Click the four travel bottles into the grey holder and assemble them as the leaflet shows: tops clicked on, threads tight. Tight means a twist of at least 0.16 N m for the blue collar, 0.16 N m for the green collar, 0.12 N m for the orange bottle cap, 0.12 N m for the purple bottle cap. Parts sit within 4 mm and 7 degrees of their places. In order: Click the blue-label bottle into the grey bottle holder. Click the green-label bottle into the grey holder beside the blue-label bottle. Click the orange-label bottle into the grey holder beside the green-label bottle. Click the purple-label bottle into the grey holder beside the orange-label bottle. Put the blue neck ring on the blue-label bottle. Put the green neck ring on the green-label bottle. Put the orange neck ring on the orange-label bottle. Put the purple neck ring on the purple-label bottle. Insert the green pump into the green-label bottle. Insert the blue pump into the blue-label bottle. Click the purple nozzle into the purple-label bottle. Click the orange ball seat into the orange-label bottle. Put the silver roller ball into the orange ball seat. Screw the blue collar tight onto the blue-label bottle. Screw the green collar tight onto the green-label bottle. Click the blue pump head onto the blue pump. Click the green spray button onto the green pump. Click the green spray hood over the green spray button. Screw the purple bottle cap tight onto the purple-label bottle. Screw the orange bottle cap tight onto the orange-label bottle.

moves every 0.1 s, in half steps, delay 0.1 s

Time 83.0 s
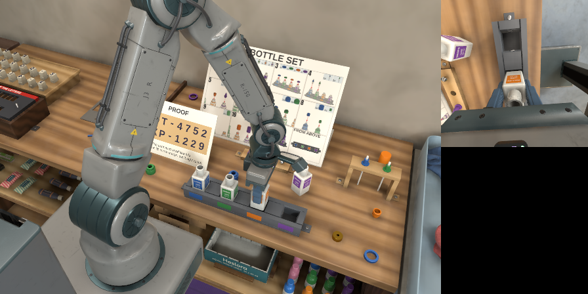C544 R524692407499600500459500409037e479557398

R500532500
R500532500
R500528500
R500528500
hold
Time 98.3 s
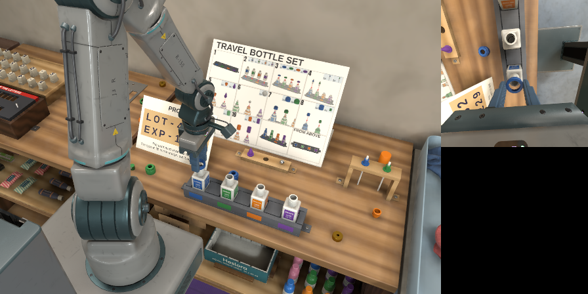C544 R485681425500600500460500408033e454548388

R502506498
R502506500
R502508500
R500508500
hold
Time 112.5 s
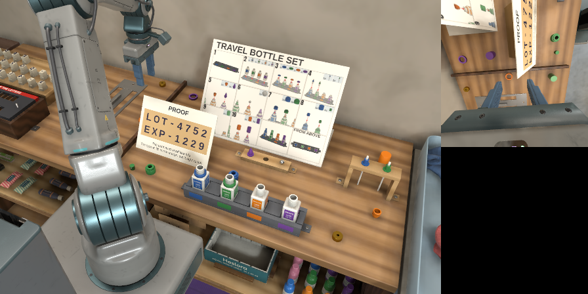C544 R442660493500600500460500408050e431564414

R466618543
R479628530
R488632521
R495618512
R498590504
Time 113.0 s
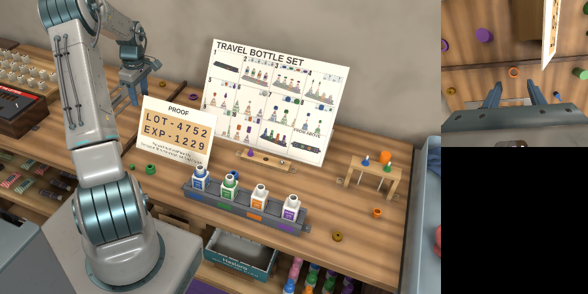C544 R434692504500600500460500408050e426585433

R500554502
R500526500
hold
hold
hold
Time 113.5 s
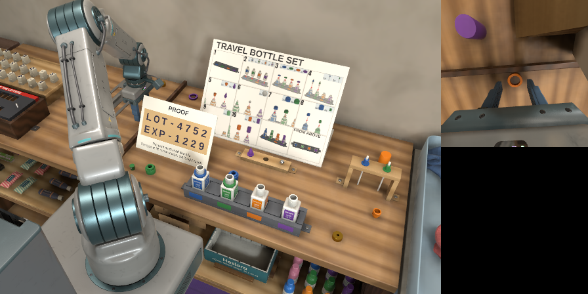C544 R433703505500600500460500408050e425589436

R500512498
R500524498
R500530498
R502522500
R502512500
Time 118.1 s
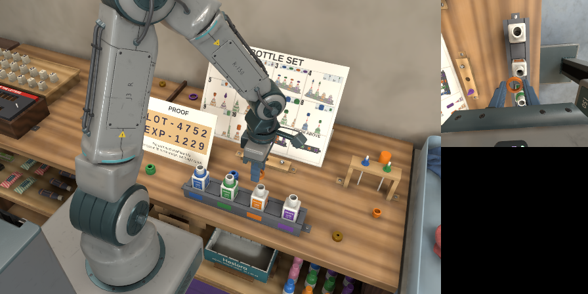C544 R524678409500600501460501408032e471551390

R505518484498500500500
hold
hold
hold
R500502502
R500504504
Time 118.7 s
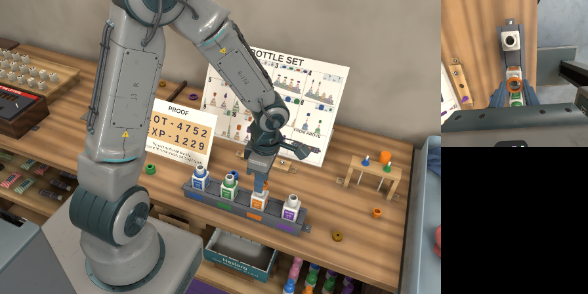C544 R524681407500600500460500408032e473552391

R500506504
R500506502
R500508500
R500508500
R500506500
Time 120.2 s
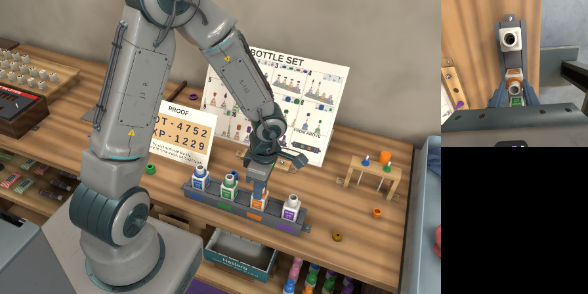C544 R524688407500600500460500408032e477556396

hold
R500500500500500502518
hold
hold
hold
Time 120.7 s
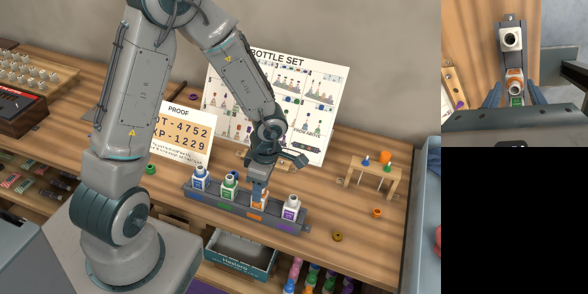C544 R524688407499600500460500408050e477556396

R500496500
R500476500
R496450502
R483424513500496498500
R466410527500490498500
R442418549498482498500
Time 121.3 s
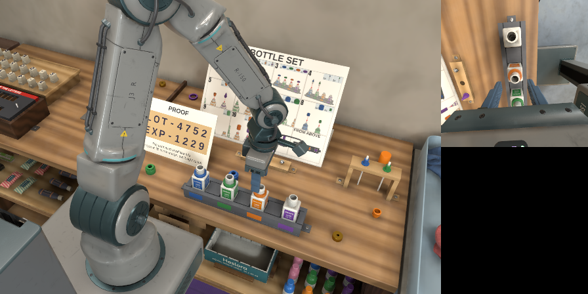C544 R522677409500600500462500408050e471552391

R422438565498478498500
R409466582498472498500
R408482590500470498500
R411494597500470498500
R415500601500470498500
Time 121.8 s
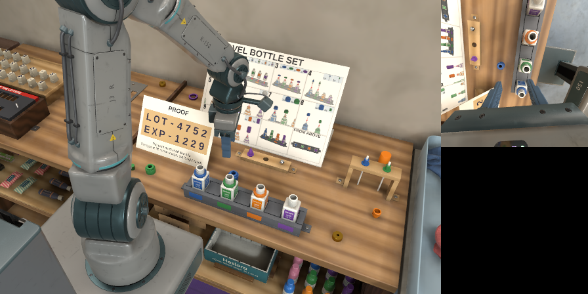C544 R502665427502600500483500401050e457546380

R421502606500468498500
R426502610500468498500
R434502613500468498500
R440502617500468498500
R447500622502466498500
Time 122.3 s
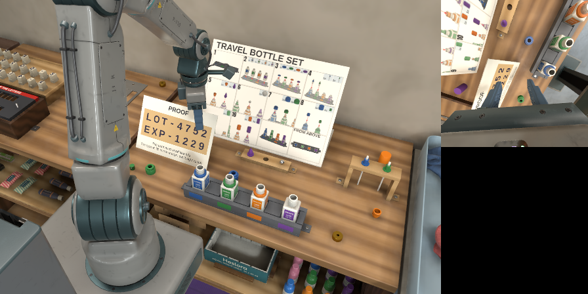C544 R483666454504600500510499401050e452550392

R453500624502466498500
R463502625502466498500
R469502628502468498500
R479504629502468498500
R485506631502468496500
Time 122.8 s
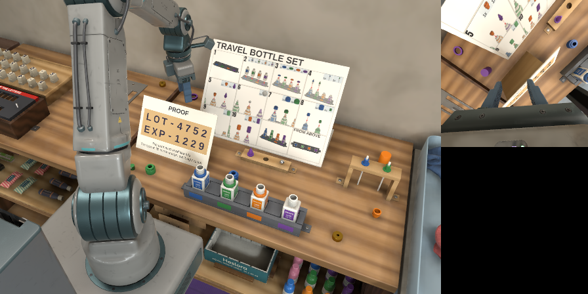C544 R473666485506600502538500408050e448559410

R493514630502468496500
R499522630502470498500
R505536625502472498500
R512548621504472498500
R514566612504476498500
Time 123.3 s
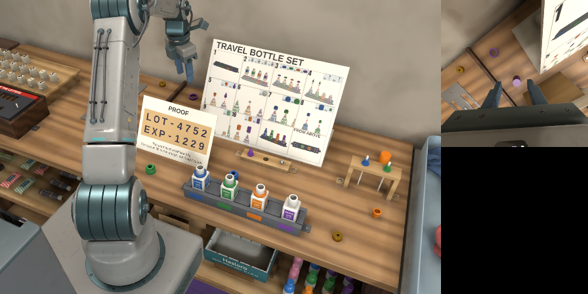C544 R471672517507600504561499421050e450579432

R518582598504478498500
R517602576502484498500
R511610553502488498500
R507598531
R505572514
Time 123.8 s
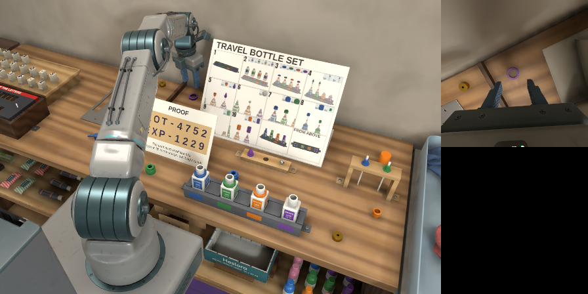C544 R474697538507600507572500431050e456615450

R504538504
hold
hold
hold
hold
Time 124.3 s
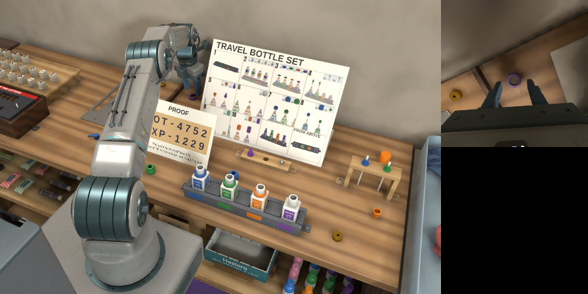C544 R474702538507599507572500431050e457618451

R500514502500498500500
R500526502
R500532502
R502526500
R500514500
R500506500
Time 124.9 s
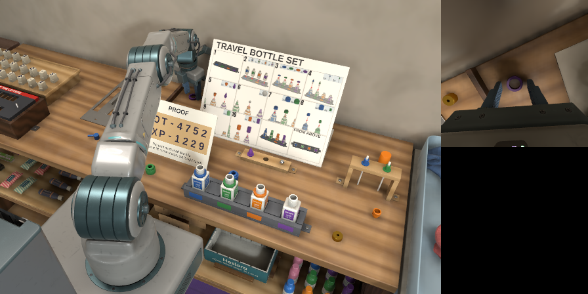C544 R474708539507599507573500432050e457622451

hold
hold
hold
R500500500500500500478
hold
hold
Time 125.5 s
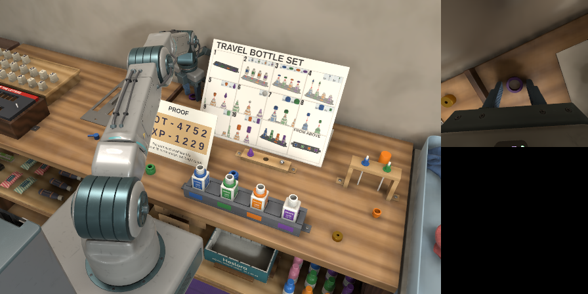C544 R474708539507599508573500432033e457622451

hold
R502486498500500500494
R500462498
R500426496
R499394490
R498376474
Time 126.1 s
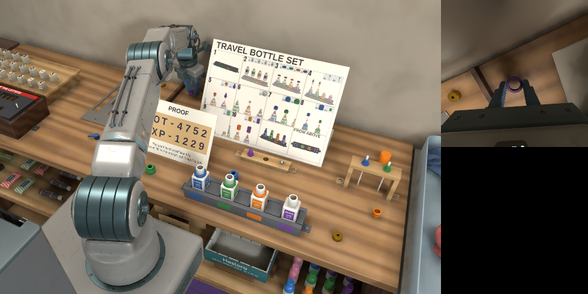C544 R474701538507599508573500432033e457617450

R498374454
R498386432
R499400414
R501418396
R504436382
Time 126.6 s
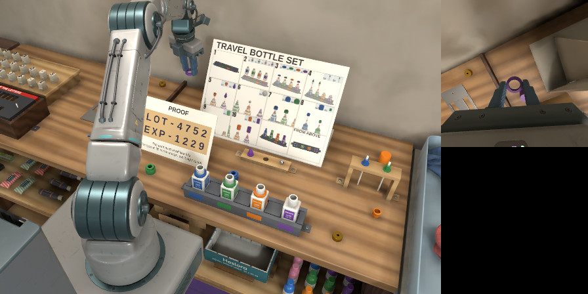C544 R474672526507599508573500432033e454588438

R509454374
R513468371
R520480367
R526490368
R534496368
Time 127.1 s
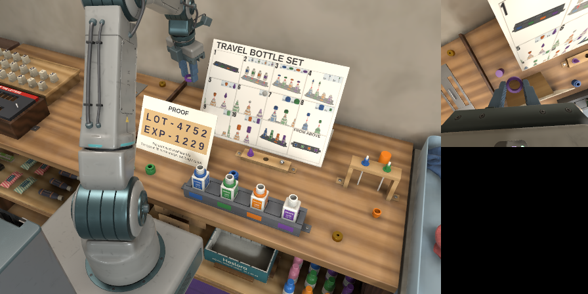C544 R477661495507599508573500432033e453562414

R541504371
R547508372
R551510374
R557510378
R563512381
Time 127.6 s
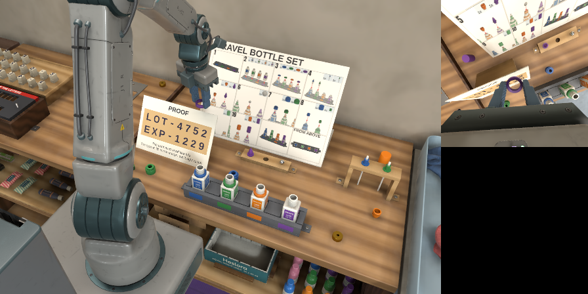C544 R488662460507599508573501432033e457549389

R568512383
R574512386
R580512391
R585512395
R589512399
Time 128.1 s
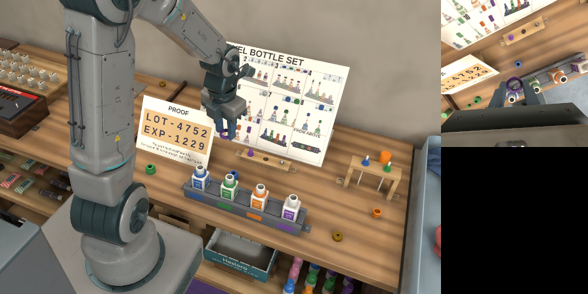C544 R505664434506599508573501432033e460546379

R595512402
R599514406498500498500
R602514411
R597524418
R591540428
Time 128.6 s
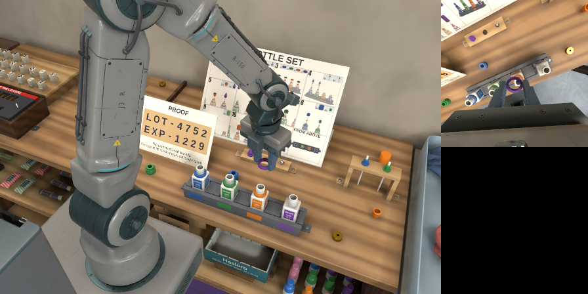C544 R531668408507599508573500432033e472548378

R571554448e569528532
R545560470
R519546488
R504524496
hold
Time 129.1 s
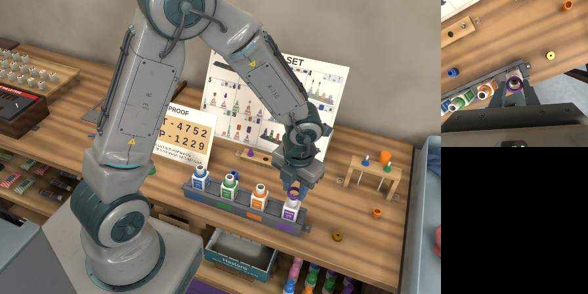C544 R544680399507599508573500432033e484553383

hold
hold
R500502502
R500506502
R500508502
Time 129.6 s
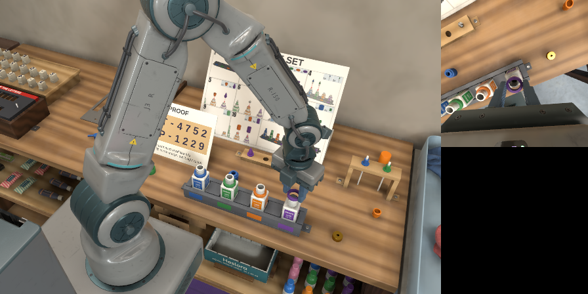C544 R544681399507599508573500432033e485554383

R500508500
R498506500
R498506500
R500504500
hold
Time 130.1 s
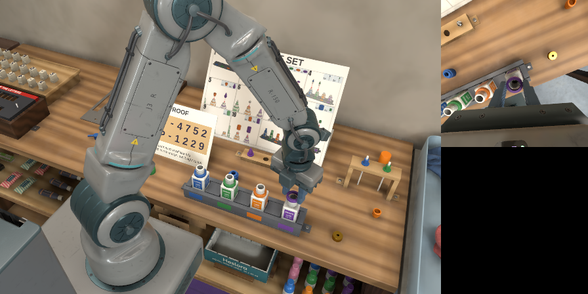C544 R543682399507599508573500432033e486554384

hold
hold
R500502500
R500504500
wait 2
R500500500
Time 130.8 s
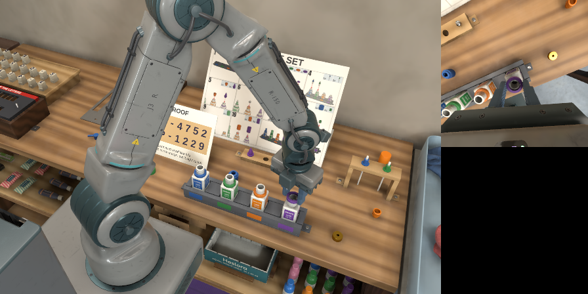C544 R544683399507599508573500432033e486555384

hold
hold
R500512500
R500522500
R500526500
R500520500
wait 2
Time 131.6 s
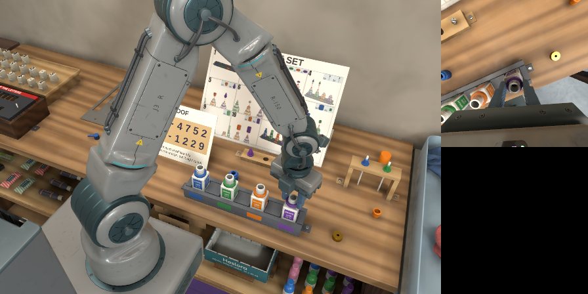C544 R544688399507599508573500432033e490557385

R500500500
hold
hold
R500500500500500500513
hold
hold
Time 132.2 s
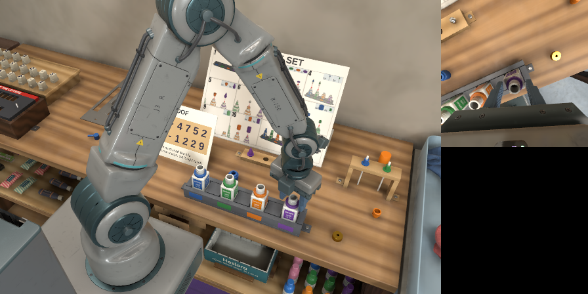C544 R543688399507599508573500432046e490557385

hold
R502488500
R504470502
R517454508
R541448516
R572456526
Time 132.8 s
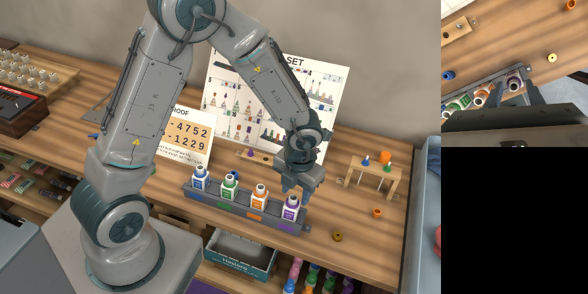C544 R546681400507599508573500432046e487555385

R597470535
R611484540
R615488540
R615490542
R615488542
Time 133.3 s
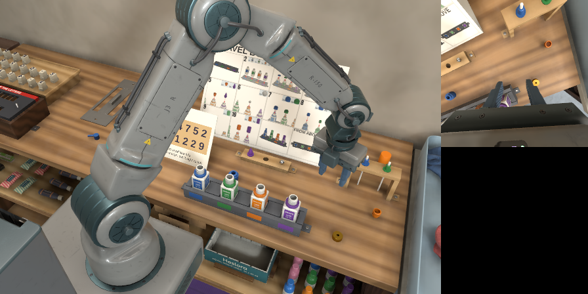C544 R571675409507600507573500432046e496562390

R615490542
R617490542
R613490542
R607492539
R586500532
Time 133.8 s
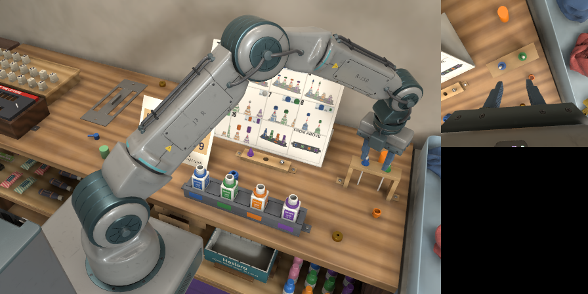C544 R599673420506600507573500432046e514580397

R560514521
R533516513
R514510505
hold
hold
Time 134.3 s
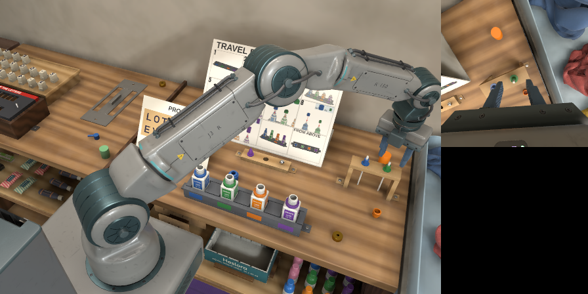C544 R610675424507599508573500432046e524594398

hold
R500520502500500500482
R500538504
R500546504
R500534502
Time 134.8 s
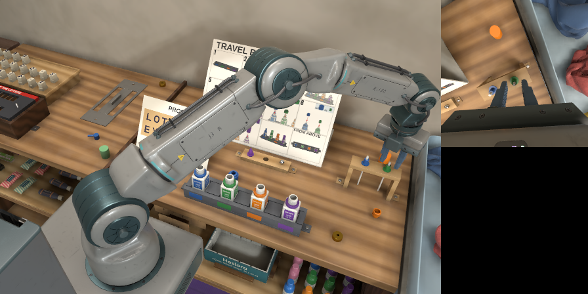C544 R610680424507599508573500432028e524595398

R498520500
hold
hold
hold
R500498500500500500481
hold
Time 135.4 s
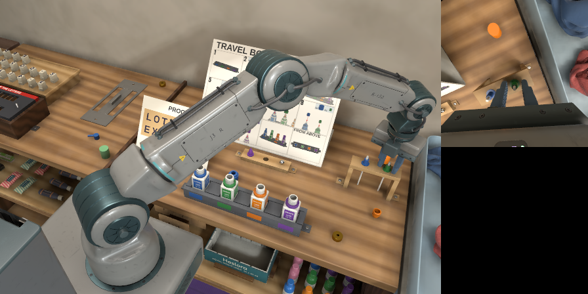C544 R610684424507599508573500432028e525597399

hold
R500500500500500500497
R500496500
R500476500
R500448500
R500412500
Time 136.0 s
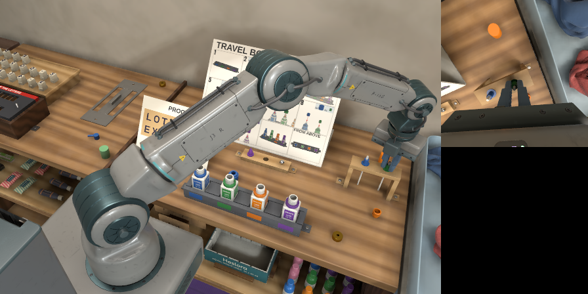C544 R610682424507599508573500432011e525596399

R498388500
R494390497
R486412495
R461444489e458446500
R431468480
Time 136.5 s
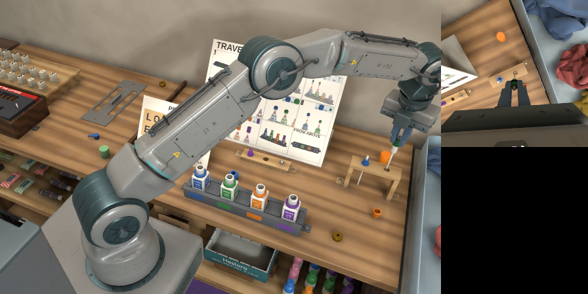C544 R609659424507599508573500432011e521588396

R398486475
R378494471
R368500472
R366500476
R367502478
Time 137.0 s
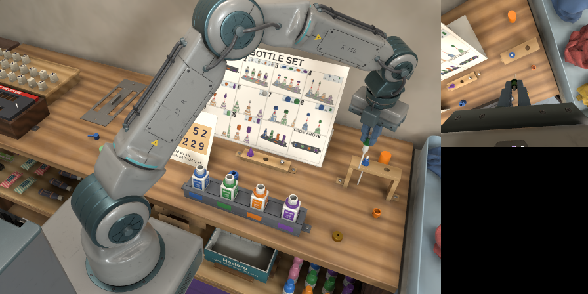C544 R581655417508599508573500432011e495562391

R367502482
R367500486
R366500492
R368500497
R367500501
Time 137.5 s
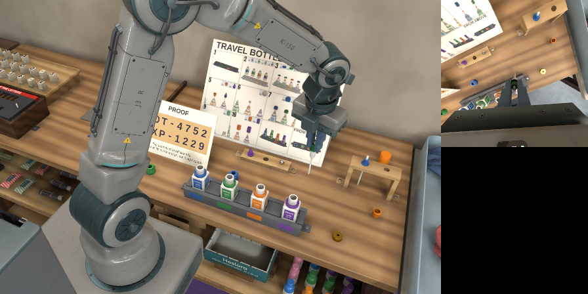C544 R551655414508599508573500432011e476550382

R367500504
R367500508
R371502511
R382504514
R411514510
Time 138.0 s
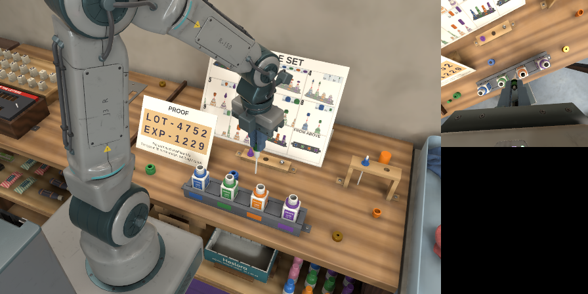C544 R518655414508599508573500432011e458544366

R445522509
R476518504
R492508503
hold
hold
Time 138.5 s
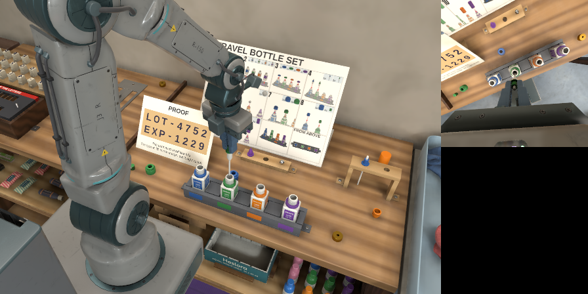C544 R505658416507599507573500432011e454543361

hold
R502522500
R504544500500500502500
R504564500
R502570500
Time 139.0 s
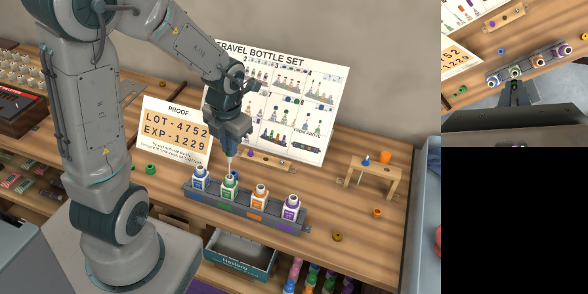C544 R505662416507600507573500432011e456544365

R498570498
R500566500
R502554500
R500540500
R500520500
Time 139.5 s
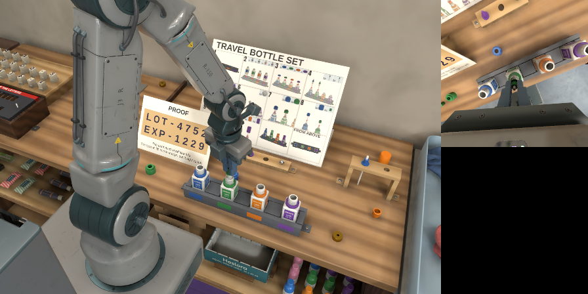C544 R505680416506600507573500432011e465548381

R498508500
hold
hold
R500500500500500500517
hold
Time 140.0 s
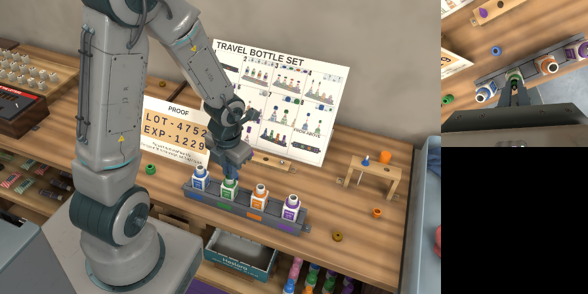C544 R505681416506600507573500432011e466548382

hold
hold
R500488500
R500468500
R508452503
R519450508
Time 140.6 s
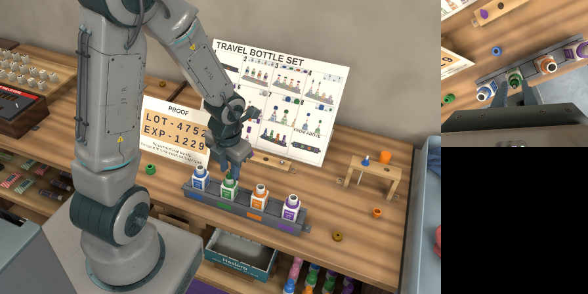C544 R505679416506600507573500432028e464547380

R545460518
R576478529
R601492535498500502500
R617500538496500502500
R623502535496500502500
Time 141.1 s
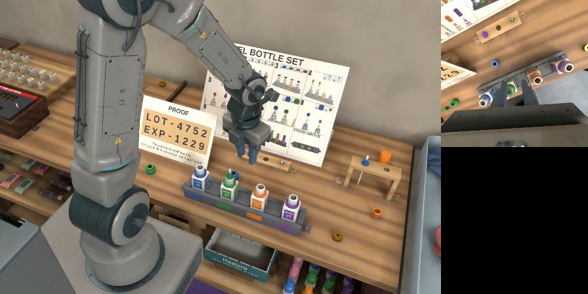C544 R519671421506600507573500432028e467548381

R624502531498500502500
R626502525498500504500
R627502521
R627504515496500502500
R628502511496500502500
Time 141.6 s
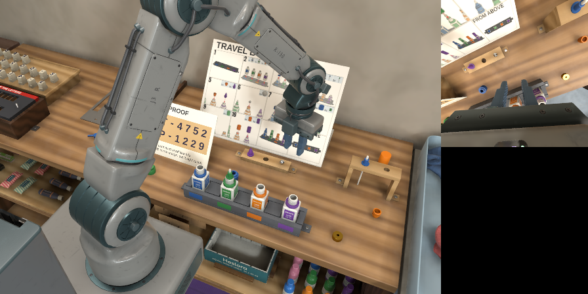C544 R550671429503600504573501432028e485559395

R628502507496500502500
R628502503498500502500
R625504499498500502500
R619504494
R599510495
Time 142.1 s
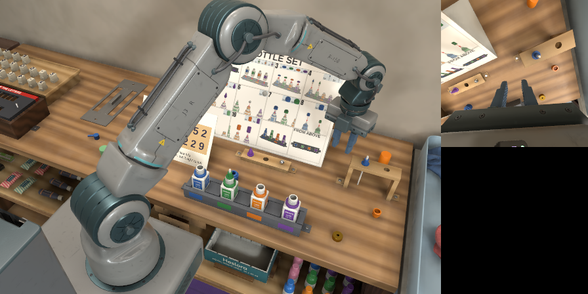C544 R584672431500600500573500432028e511580402

R569518494
R538520497
R516512499
R504502500500500500500
hold
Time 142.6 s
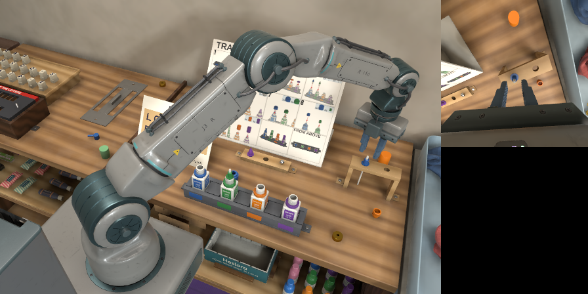C544 R597676430500600500573500432028e518589401

hold
R498520500
R498536502e501514512
R498544502
R500534500
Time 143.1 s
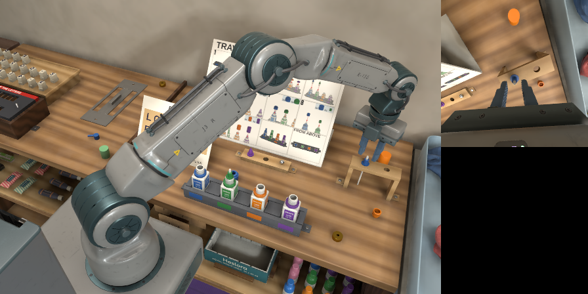C544 R597679430500600500573500432028e519591402

R500520498
hold
hold
hold
R500500500
R500500500500500500481
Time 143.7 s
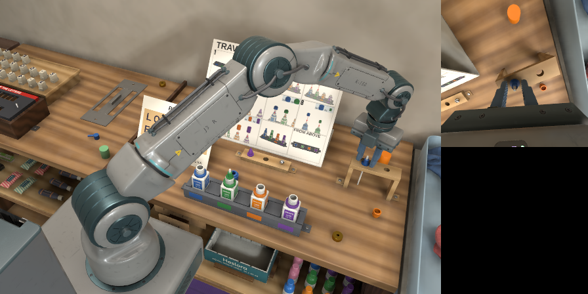C544 R597684430500600500573500432028e519593403

hold
hold
hold
R500488500500500500497
R498466500
R500432500
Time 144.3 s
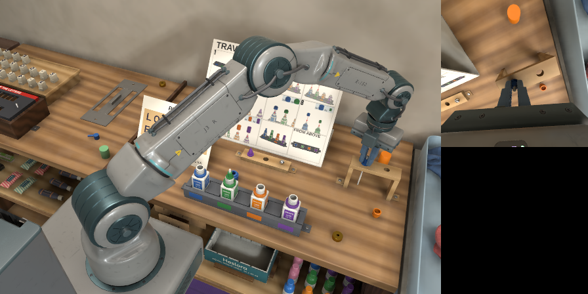C544 R597683430500600500573500432011e519592403

R500402500
R500388500
R498392498
R486414499
R464442497
